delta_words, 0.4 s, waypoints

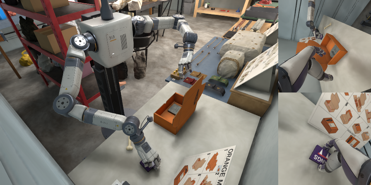R 18 759 368, 0 100 0, 68 0 -74, 59, tips 15 9 125, 23 83 126, 6 82 125, -10 40 66, -21 39 59. L 276 572 836, 31 91 -29, 69 0 73, 81, tips 15 1 125, 24 -94 126, 6 -95 125, -10 -40 66, -21 -39 59. Base. Camera 1555, -3 65 76, 100 5 0

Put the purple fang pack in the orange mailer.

R up 14 close 19t501520498i500490499m500490498r500500495l500500497 L right 0t500500500i500500500m500500500r500500500l500500500 B500500500
